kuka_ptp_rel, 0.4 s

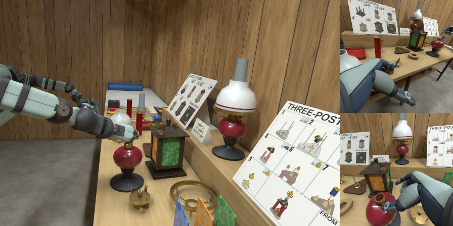R joints 134 59 27 103 2 -5 -12, 584 -238 214, 19 76 -62, 97 -22 2, 39, tips 13 4 105, 13 74 106, 5 36 62, -9 34 55. L joints 131 101 38 97 37 -41 -66, 400 364 109, -10 -81 -57, -99 13 0, 81, tips 13 10 103, 18 -89 104, 3 -90 105, -11 -90 102. Torso joints 709. Base. Camera 524 -988 502, 26 93 -25, 97 -25 8

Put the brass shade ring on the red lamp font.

R: PTP_REL {A1 -0.72, A2 -0.17, A3 0.10, A4 -1.01, A5 -0.47, A6 -0.72, A7 0.04}
L: PTP_REL {A1 0.26, A2 -0.50, A3 -0.59, A4 0.27, A5 -0.69, A6 0.44, A7 0.71}
SET_base({forward 29.6, left -23.5, turn_left -0.01})
